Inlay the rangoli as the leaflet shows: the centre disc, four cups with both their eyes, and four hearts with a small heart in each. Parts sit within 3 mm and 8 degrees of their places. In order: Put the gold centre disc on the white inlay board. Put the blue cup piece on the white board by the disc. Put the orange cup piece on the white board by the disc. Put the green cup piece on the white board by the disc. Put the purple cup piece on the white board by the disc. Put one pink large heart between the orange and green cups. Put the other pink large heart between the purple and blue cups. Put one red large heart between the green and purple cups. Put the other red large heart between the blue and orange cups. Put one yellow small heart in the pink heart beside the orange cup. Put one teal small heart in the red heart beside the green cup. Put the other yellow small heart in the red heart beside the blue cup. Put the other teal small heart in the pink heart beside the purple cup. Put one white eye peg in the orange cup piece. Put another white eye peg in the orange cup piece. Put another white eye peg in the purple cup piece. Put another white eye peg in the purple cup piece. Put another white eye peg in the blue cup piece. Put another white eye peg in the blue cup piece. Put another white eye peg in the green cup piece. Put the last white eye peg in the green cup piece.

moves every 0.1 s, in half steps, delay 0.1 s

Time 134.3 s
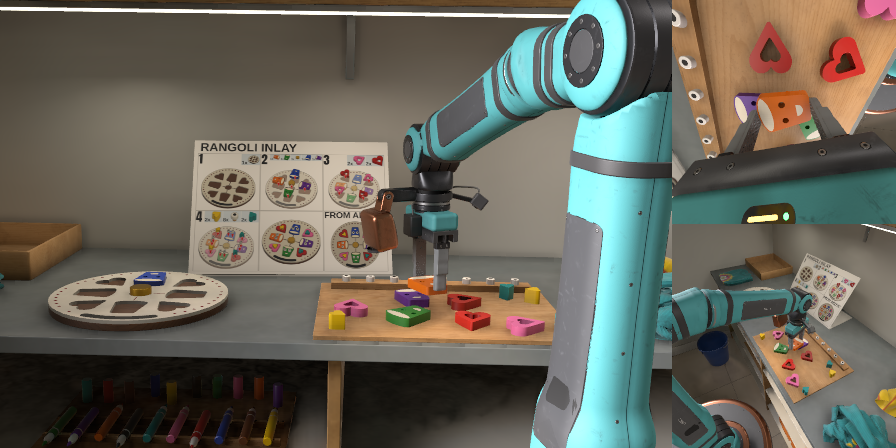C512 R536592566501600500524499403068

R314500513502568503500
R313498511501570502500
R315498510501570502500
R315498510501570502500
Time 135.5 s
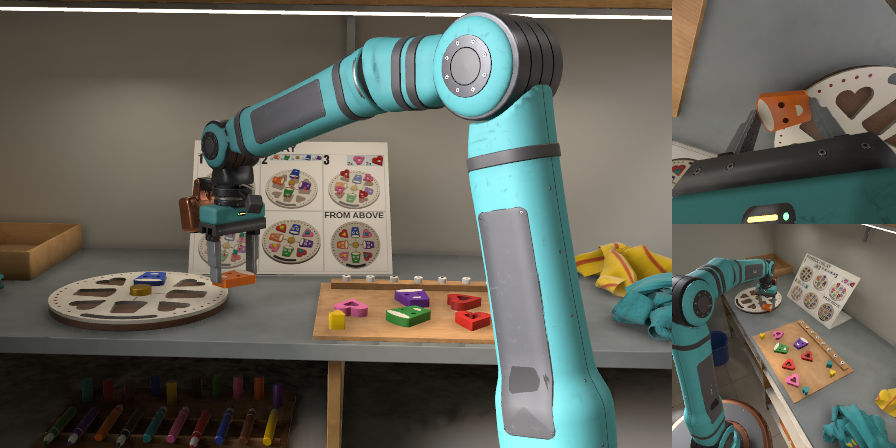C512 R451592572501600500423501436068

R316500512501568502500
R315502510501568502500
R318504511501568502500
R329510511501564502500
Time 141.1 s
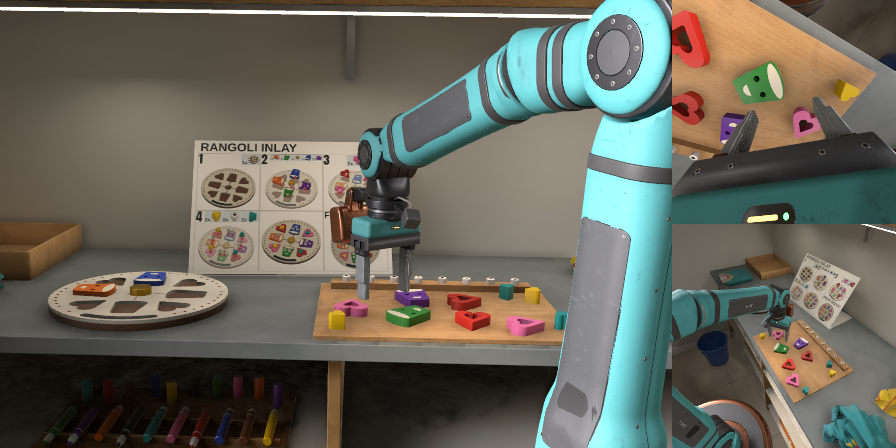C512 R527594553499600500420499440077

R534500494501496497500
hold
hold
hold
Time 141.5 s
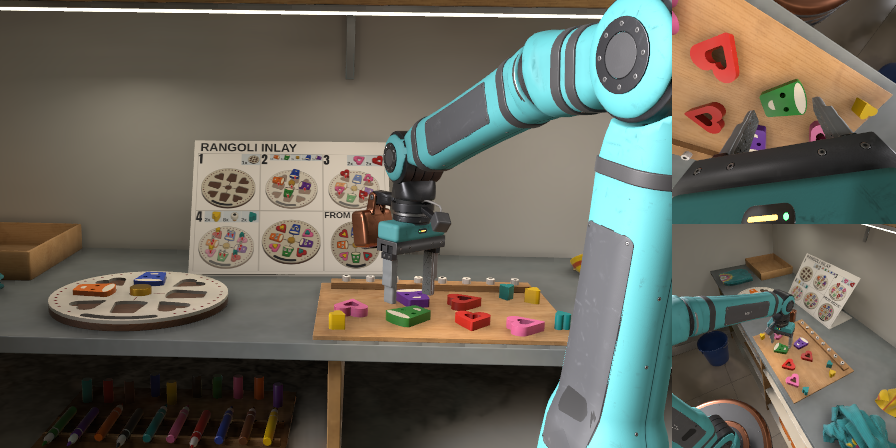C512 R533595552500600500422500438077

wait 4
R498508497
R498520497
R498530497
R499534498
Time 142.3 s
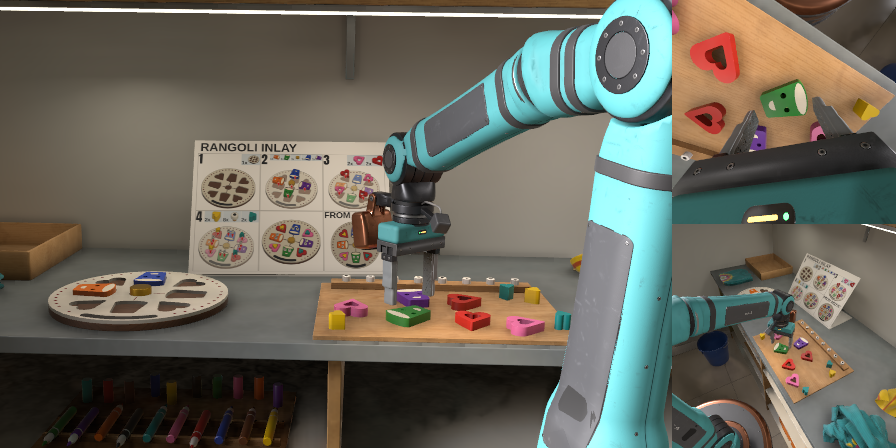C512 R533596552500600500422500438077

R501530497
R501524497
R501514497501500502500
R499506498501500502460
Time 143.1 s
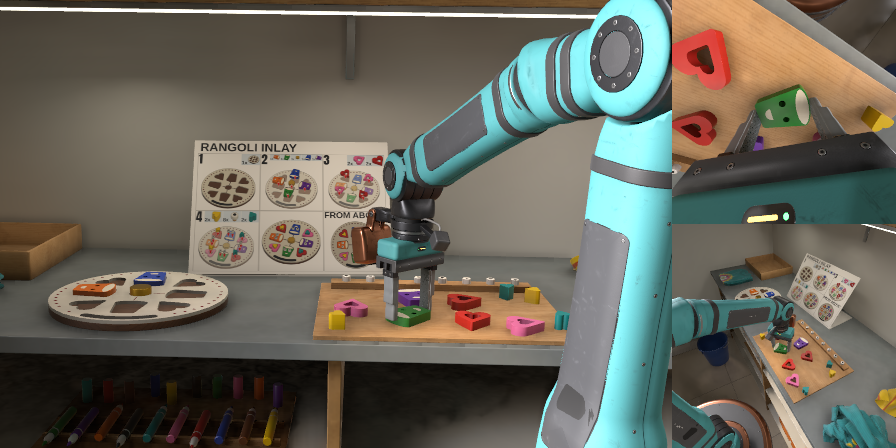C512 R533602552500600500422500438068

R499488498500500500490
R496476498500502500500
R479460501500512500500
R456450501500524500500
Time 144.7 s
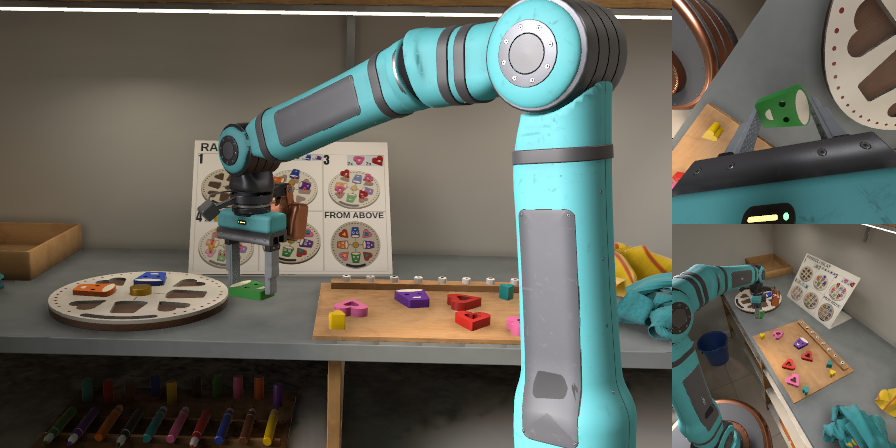C512 R461592554501600501425500566068

R314502504499602503500
R315506503499602503500
R327510503498596501500
R346512503498586501500
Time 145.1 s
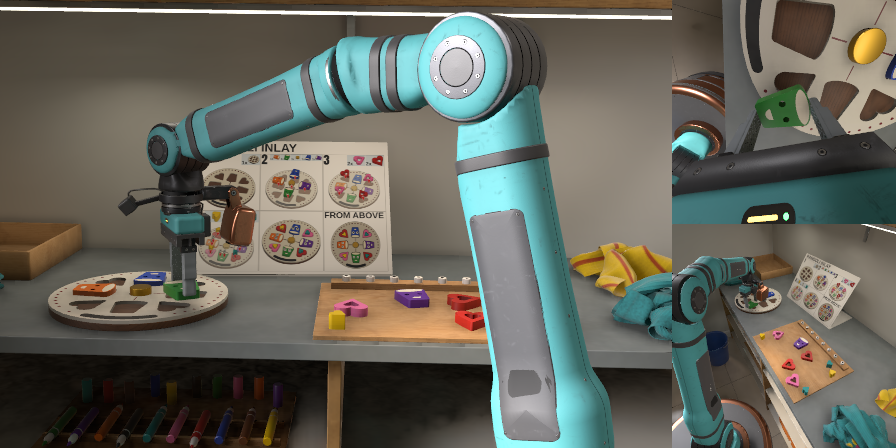C512 R432593555500600500470500595068

R381510503500566500500
R415508502501546502500
R453504500501526502500
R478500499
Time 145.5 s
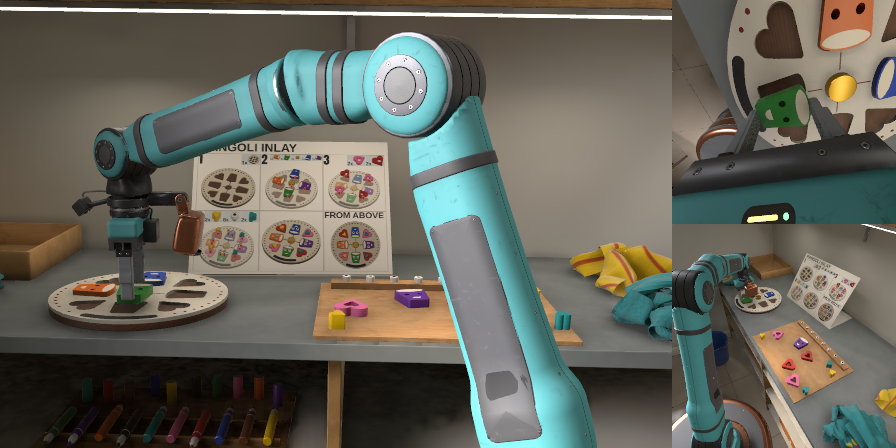C512 R417595555501600500499500600068

hold
hold
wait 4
R501506497
R502514496
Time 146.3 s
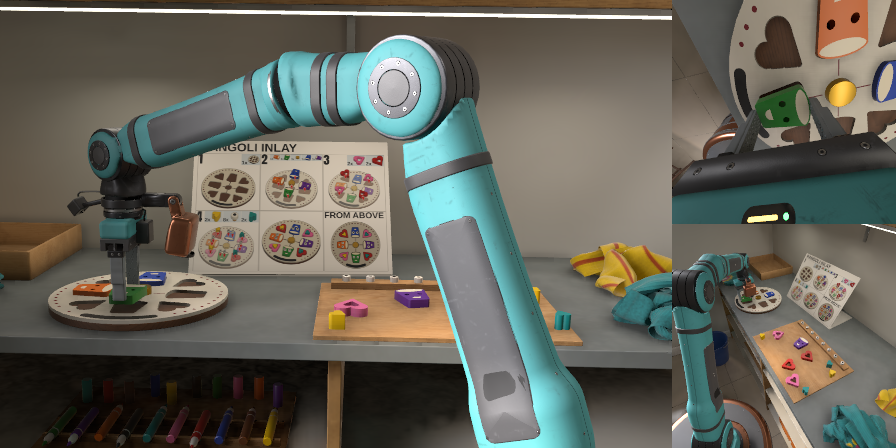C512 R415595556500600500502500600068

R502520496
R502518499
R502518499
R502516499
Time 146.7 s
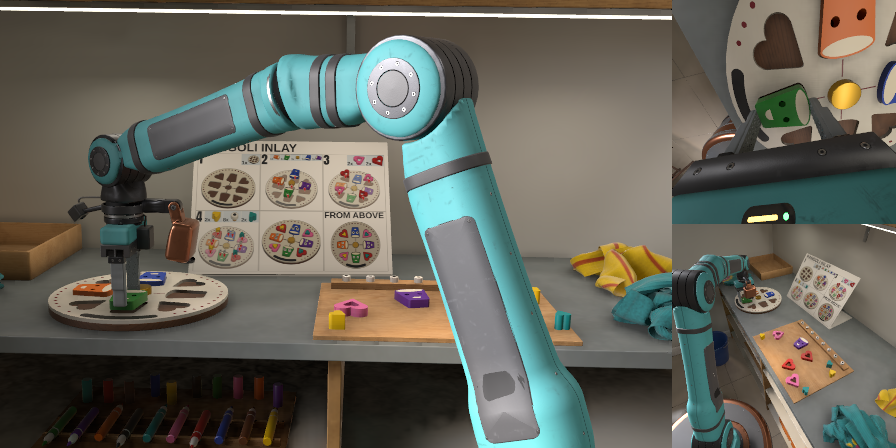C512 R415598555500600500502500600068

R501512497
hold
hold
hold
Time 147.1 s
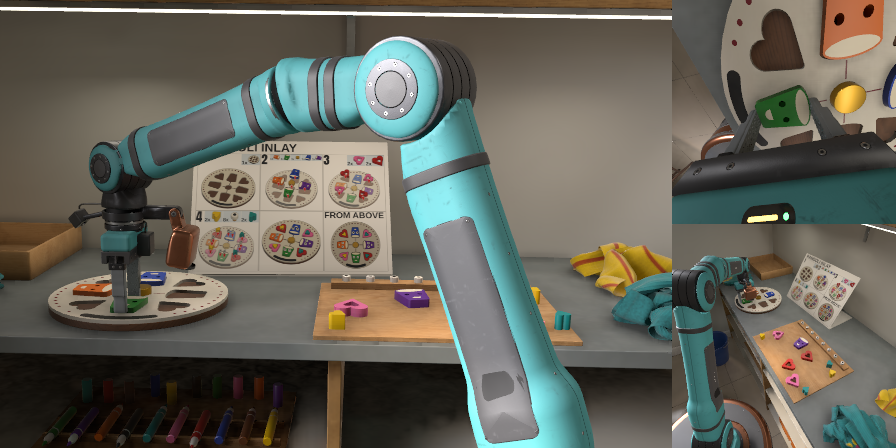C512 R415600555500600500502500600068

R501500497500500500510
R501500497500500500509
hold
hold
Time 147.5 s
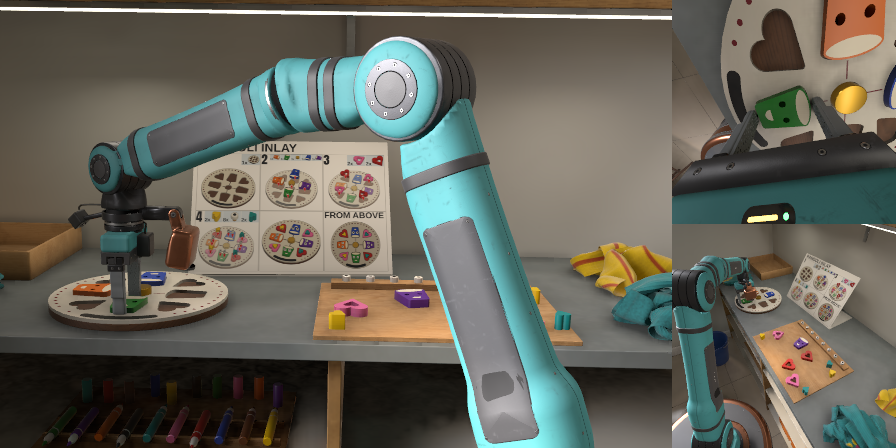C512 R415601555500600500502500600077

R502490499
R502480499
R506468499
R513458499
R534456503500498500500
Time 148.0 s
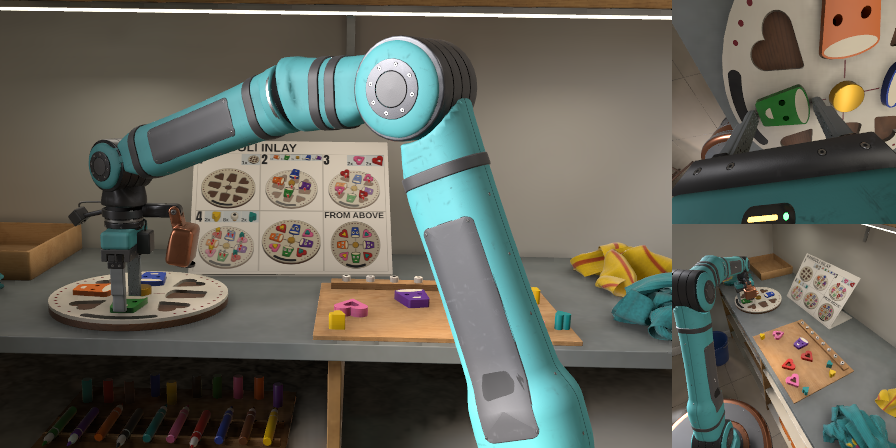C512 R415598556500600500502500600077

R563462509500496500500
R601472517500494500500
R636482521500492500500
R662492527500490500500
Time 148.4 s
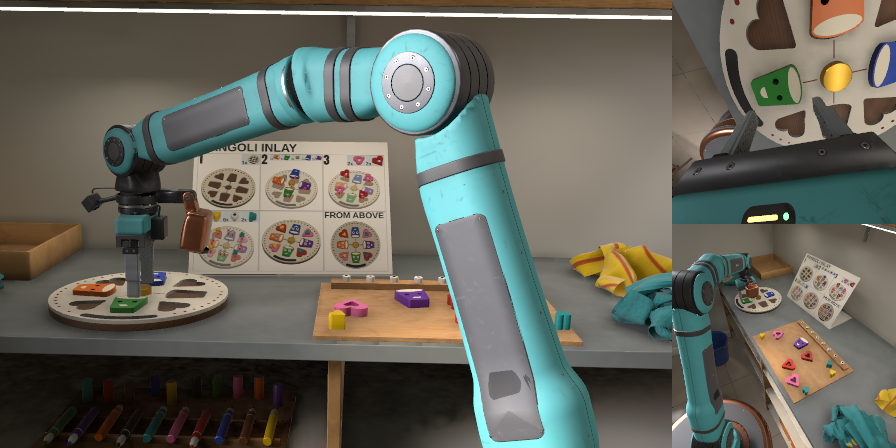C512 R423593557500600500501500600077

R675496528500490500500
R680498528502490499500
R681498530502490499500
R682496529502490499500
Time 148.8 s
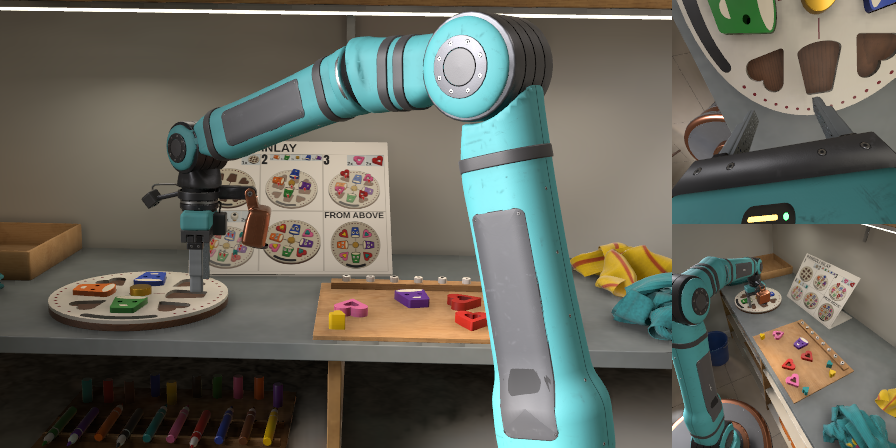C512 R448593562499600499496500600077

R682496529502490499500
R682496529502492499500
R682498529501492497500
R682498532501490497500
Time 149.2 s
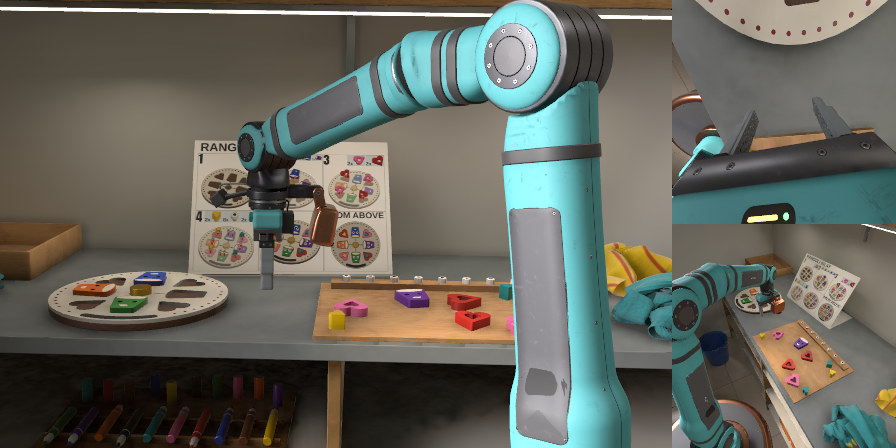C512 R476592567499600500490500600077

R682498532501490497500
R682498532501490497500
R682502529501490497500
R677504527501492497500
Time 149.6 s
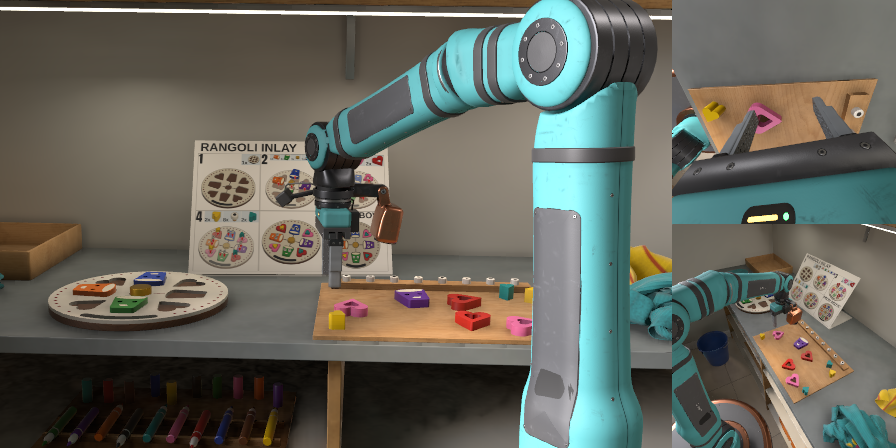C512 R504593572499600500485500599077

R664508526501492497500
R636508521502494499500
R601508517502494499500
R564504511
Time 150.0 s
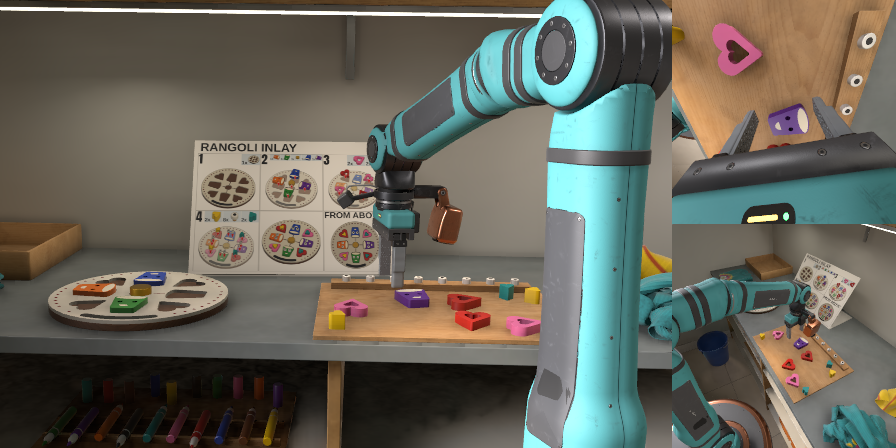C512 R530594576499600500481500598077

R534500506501498497500
hold
hold
hold
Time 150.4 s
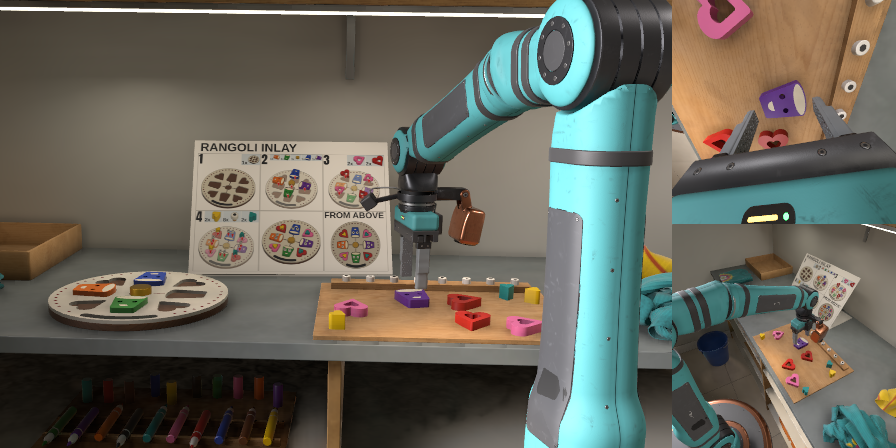C512 R538595578500600500479500598077

hold
R501498497
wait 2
R501508497
R501520497
R501530497
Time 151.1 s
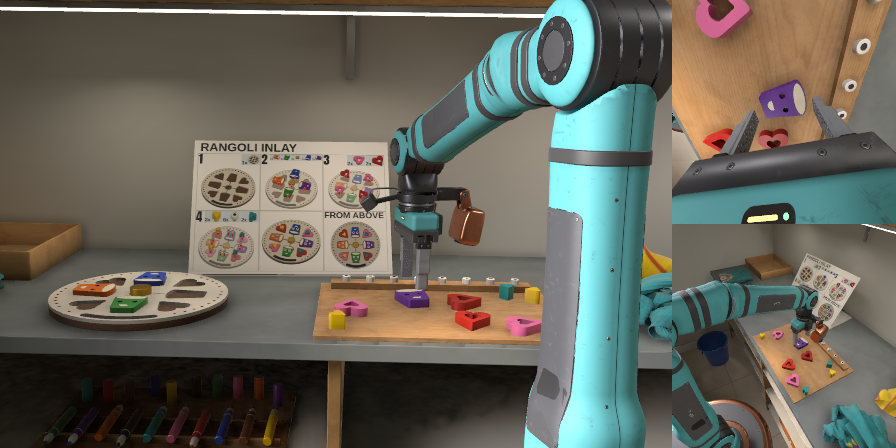C512 R538596578500600500479500598077

R501534497
R501528497
R502522499
hold
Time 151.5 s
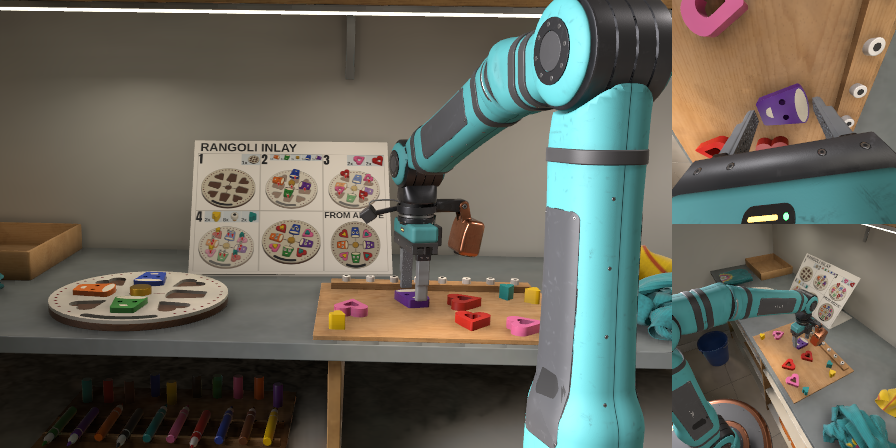C512 R538600578500600500479500598077

R502506499500500500460
R501502497500500500460
R501500497500500500460
R501500497500500500490
R501498497500500500490
R501488497500500500490
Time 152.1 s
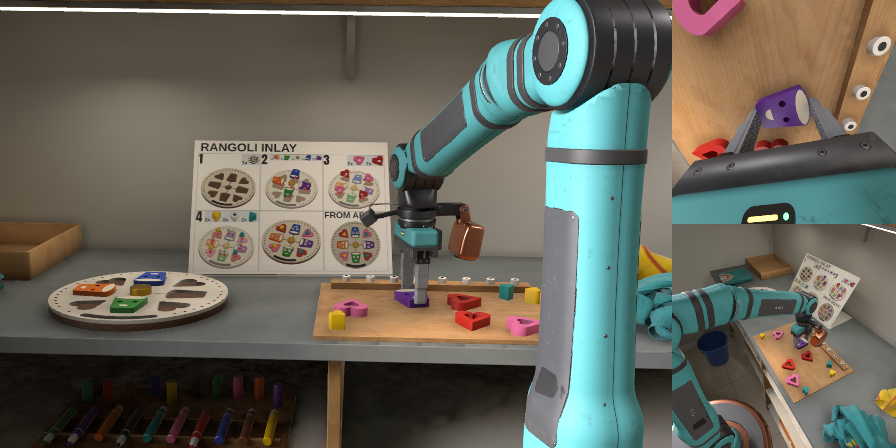C512 R538602578500600500479500598068

R496476498501498502500
R482460497503492501500
R459450497500484500500
R419452497500470500500
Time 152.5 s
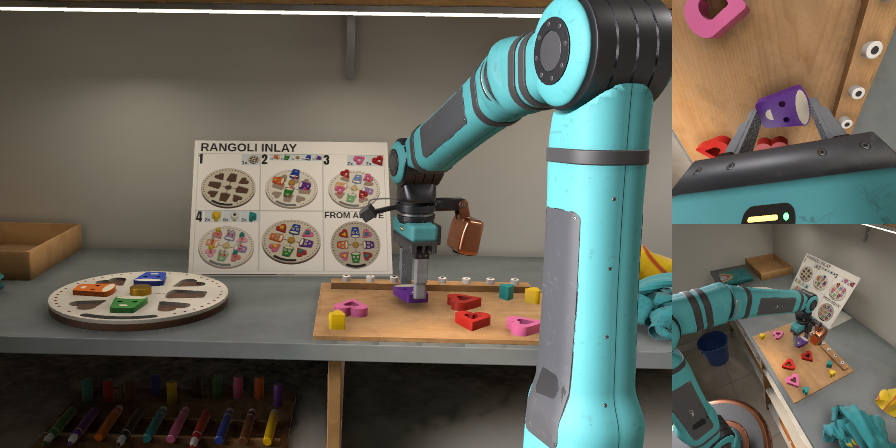C512 R537599578500600500477500597068

R383462495500456500500
R353476495500444500500
R334486494501438502500
R322494494499434503500
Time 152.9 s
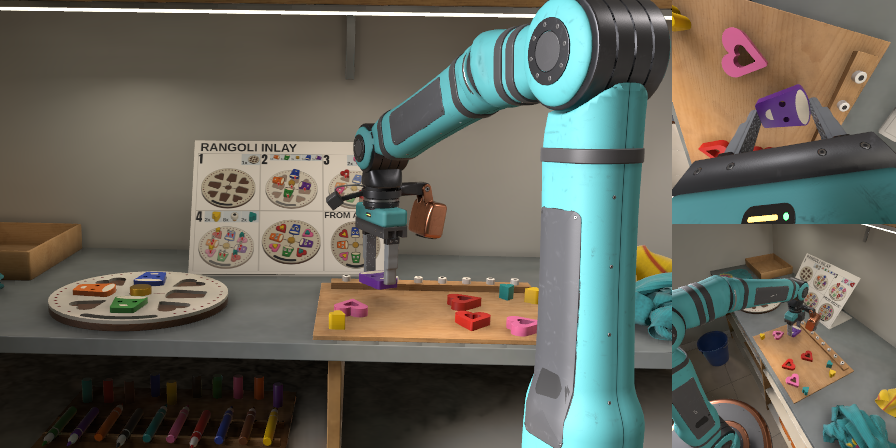C512 R516593577501600500452500588068

R318496494499432503500
R317498493499430503500
R317498493501430502500
R317498493501432502500
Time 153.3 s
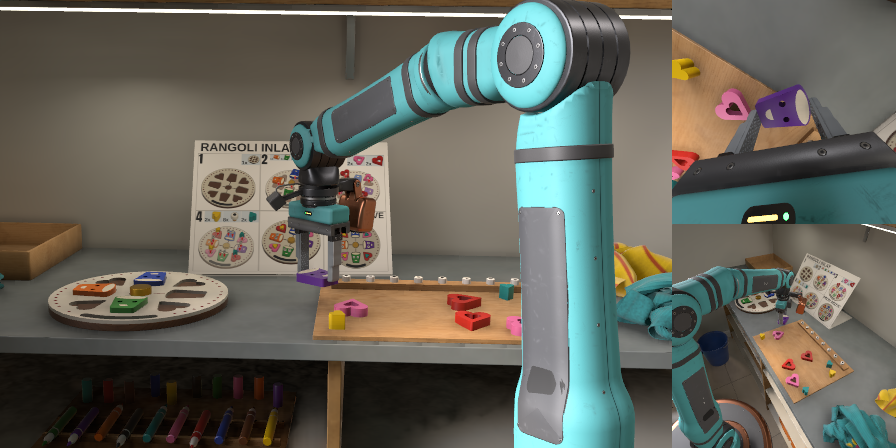C512 R488593577501600500423501564068

R318498494501432502500
R318502494499432503500
R319506493499432503500
R329510495499436503500
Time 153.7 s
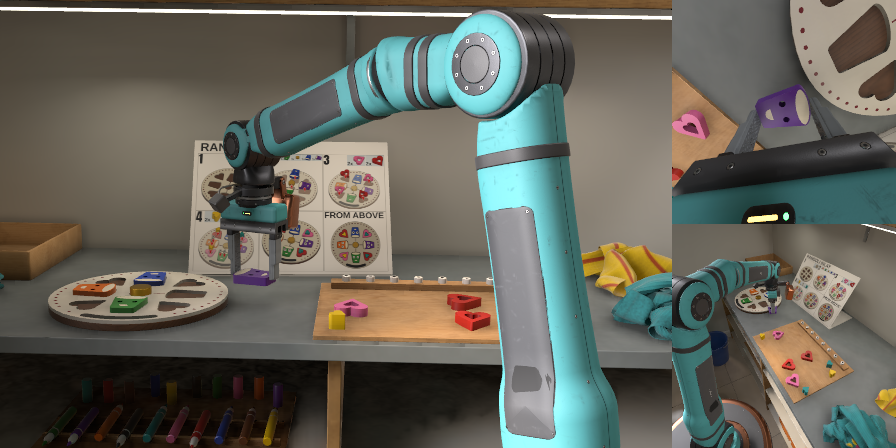C512 R459593576501600500405501533068

R348512495499442503500
R383510495501456502500
R418508495500468500500
R454502497
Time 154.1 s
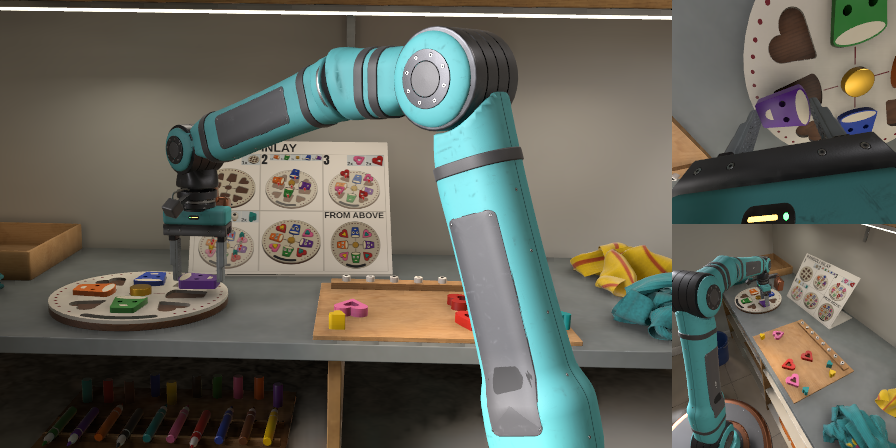C512 R440595575500600500400500508068

hold
hold
hold
hold
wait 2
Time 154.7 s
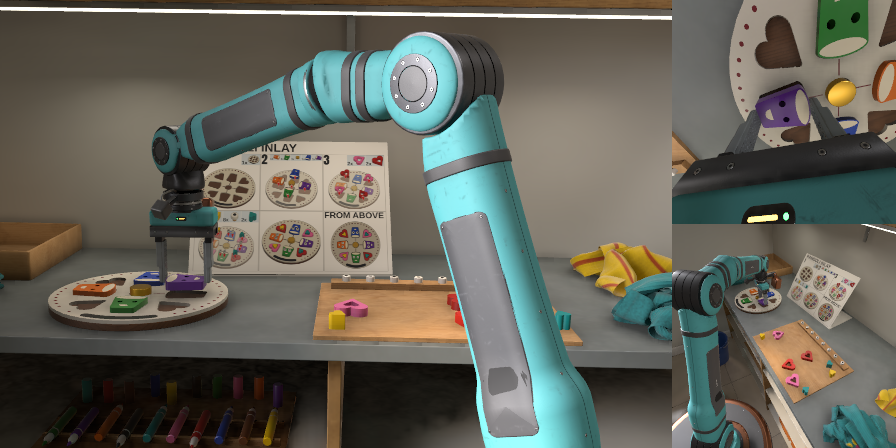C512 R436595575500600500400500502068

hold
R501506497
R499512498
R499518498
R499518498
R502518499
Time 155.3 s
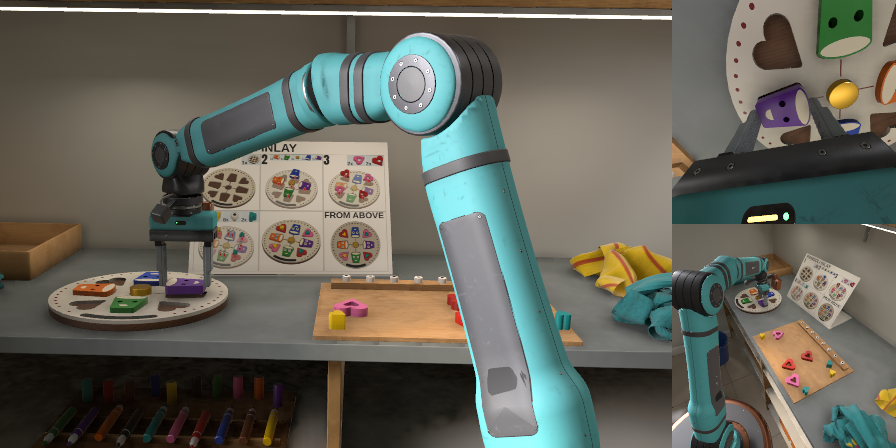C512 R436597575501600500400501502068

R503516498
R502512499
R501504497
hold
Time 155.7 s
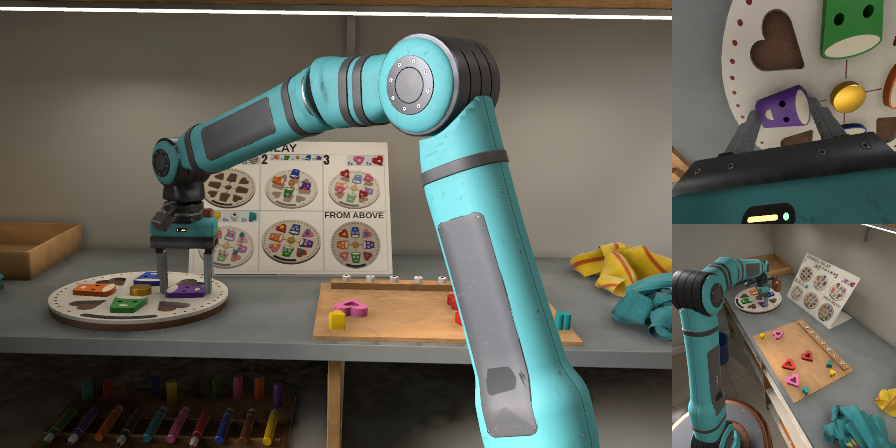C512 R436600576501600500400501502068

hold
R501500497501500502510
R501500497501500502509
hold
hold
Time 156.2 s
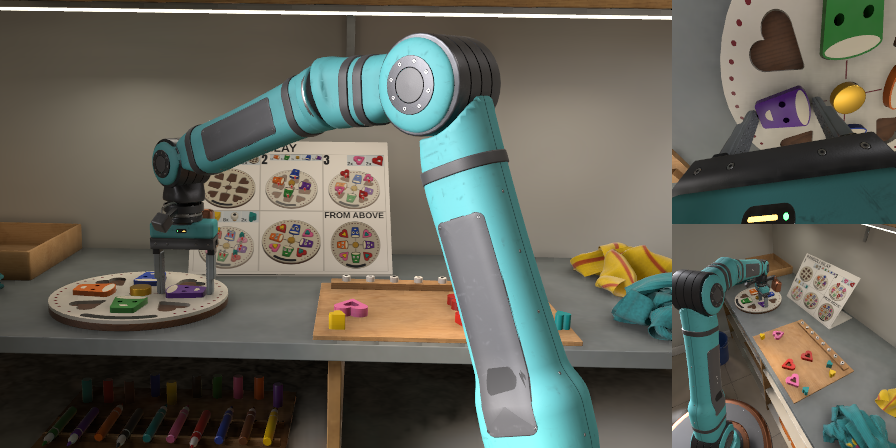C512 R436601575500600500400500502077

R501490497
R501482497
R505468497500498500500
R511458496
R531456493500494500484
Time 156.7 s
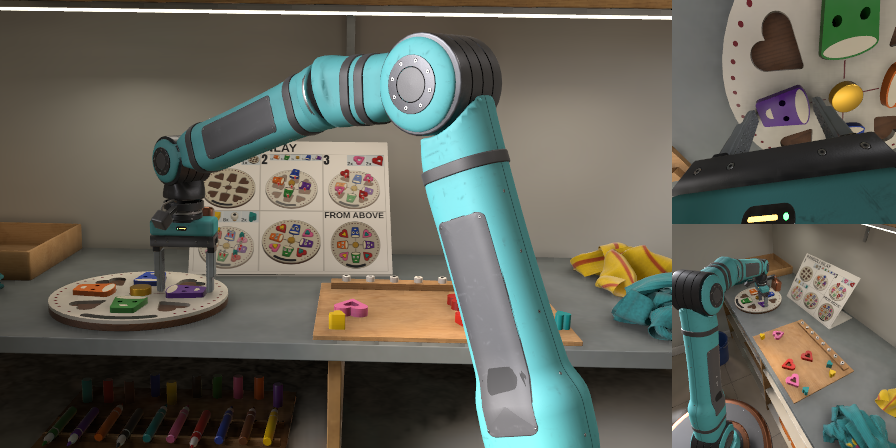C512 R436598575500600500400500502077

R557462487500488500500
R592474478500480500500
R623482471500474500500
R646492467500468500500
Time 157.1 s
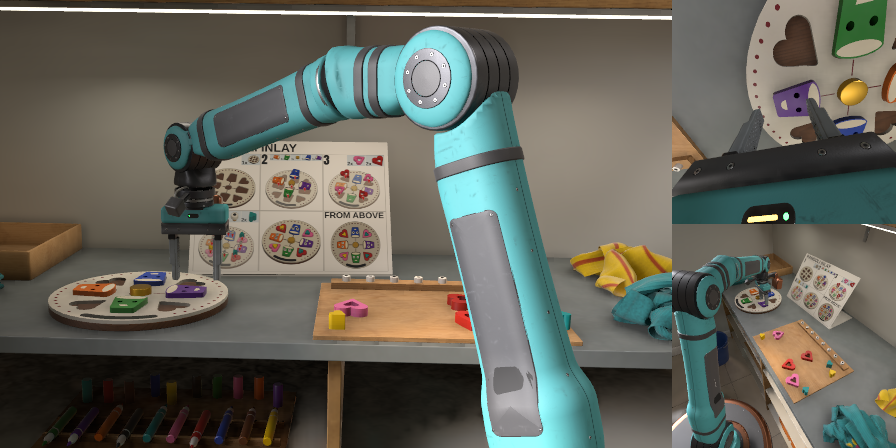C512 R445593574500600500400500495061

R658496464500466500500
R661498462500464500500
R661498462502466499500
R662498464501466497500
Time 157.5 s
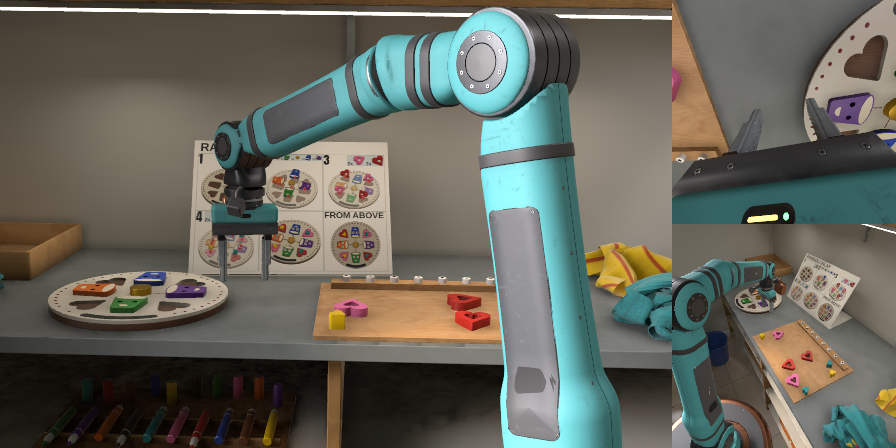C512 R469593569499600500403499477061

R662502464501466497500
R656504465499466498500
R644508468499468498500
R621508472500474500500
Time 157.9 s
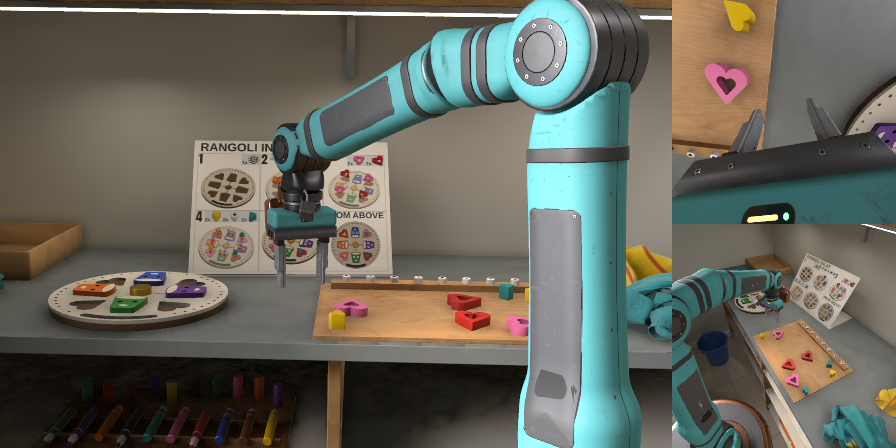C512 R491593564500600500407500462061

R590508479502480499500
R556504485
R530502492
hold
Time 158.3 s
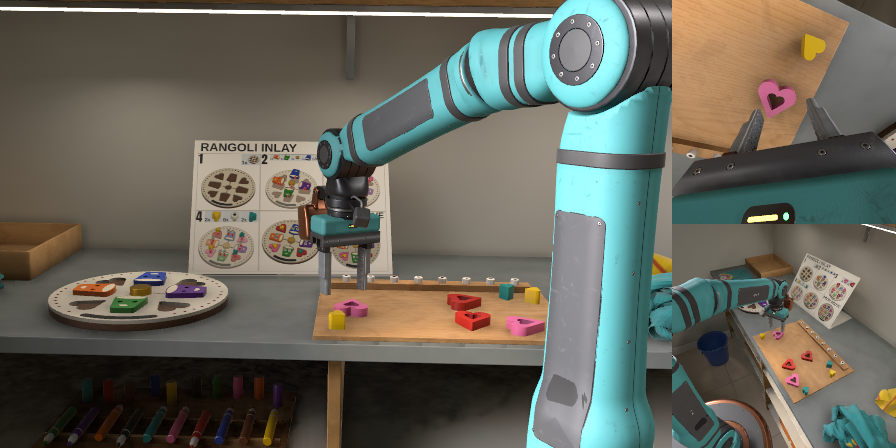C512 R507595561499600500413499451061

hold
hold
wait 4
R499508498
R499518498
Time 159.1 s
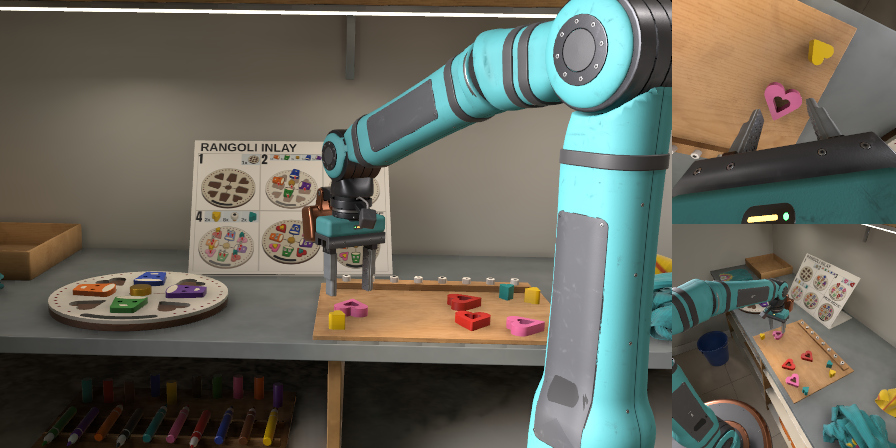C512 R508595560500600500413500450061

R498530497
R501532497
R501528497
R501520497500500500500
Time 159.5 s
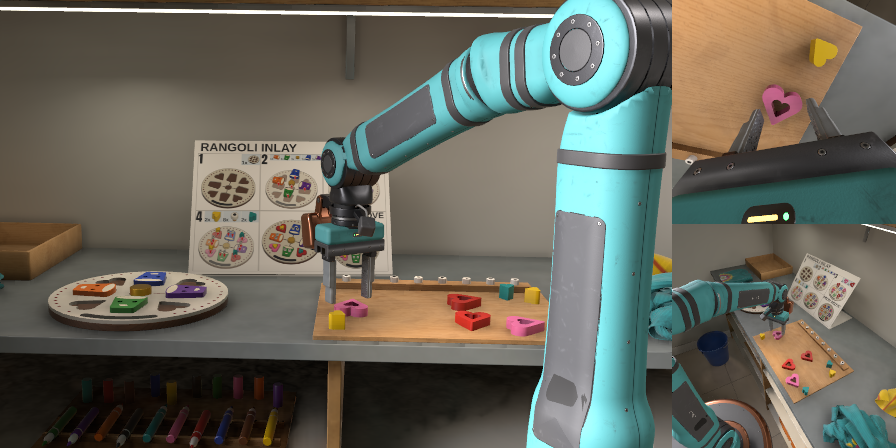C512 R508599560500600500413500450061

R501512497
R501506497500500500460
R501502497500500500460
R501500497500500500460
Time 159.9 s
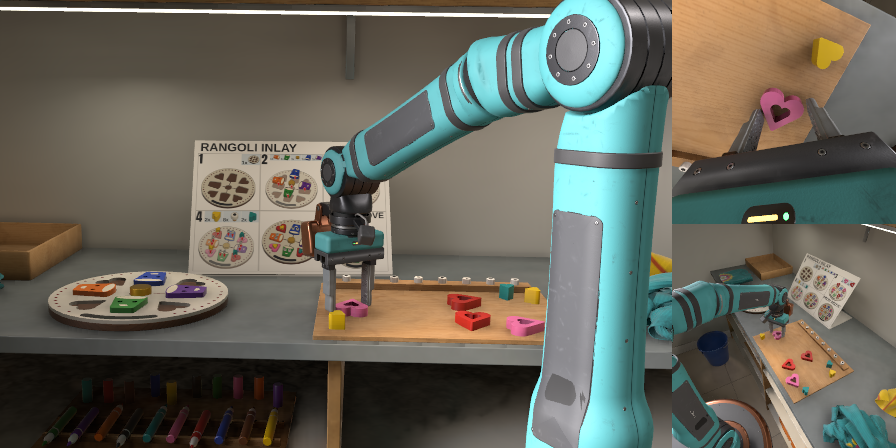C512 R508602560500600500413500450052

R501500497500500500490
R501498497500500500490
R501488497500500500490
R496476498
R480460498500504500500
R459450497500508500500
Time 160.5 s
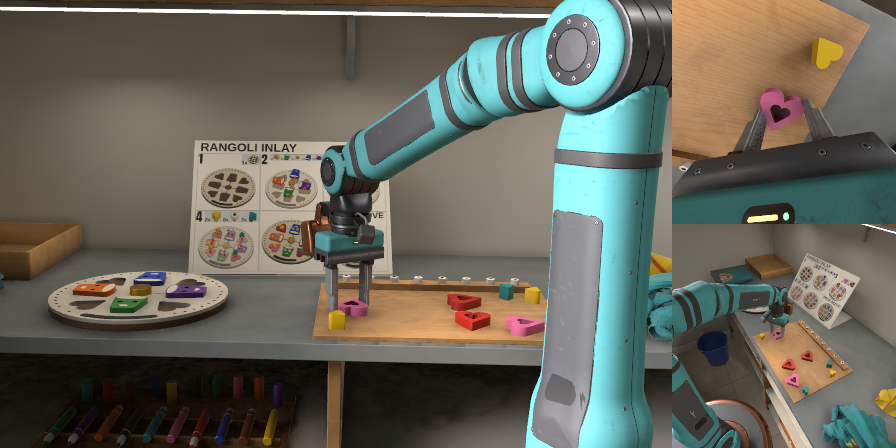C512 R508600560500600500413500450052

R422452498500514500500
R389462496500520500500
R359476498500526500500
R340488497500530500500
